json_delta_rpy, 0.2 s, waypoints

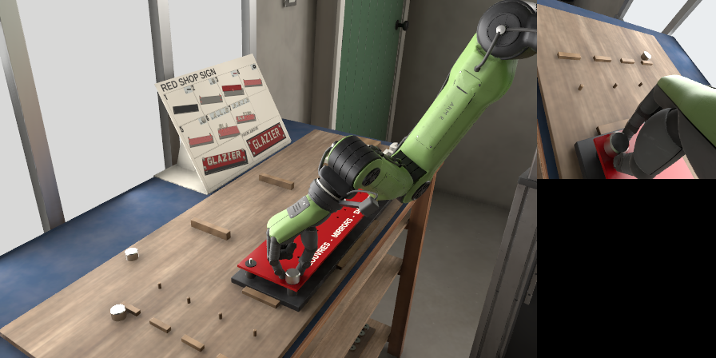R 487 -307 66, 0 0 -100, 82 -57 0, 6, tips 12 31 124, 16 60 125, 7 44 72, -10 42 64. Base. Camera 982 127 579, -63 -63 -45, -71 71 1

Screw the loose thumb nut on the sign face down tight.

{"arm": {"position": {"x": 1.4, "y": 0.7, "z": 0.9}, "rotation": {"roll": 0.0, "pitch": -0.1, "yaw": -0.1}, "grip": 0.16, "thumb": {"thumb_x": 1.0, "thumb_y": -6.0, "thumb_z": 0.0}, "index": {"index_x": 1.0, "index_y": 7.0, "index_z": 1.0}, "middle": {"middle_x": 0.0, "middle_y": -0.1, "middle_z": -0.8}, "ring": {"ring_x": 0.0, "ring_y": 0.0, "ring_z": -0.8}}, "base": {"forward": 0.1, "left": 0.0, "turn_left": 0.0}}
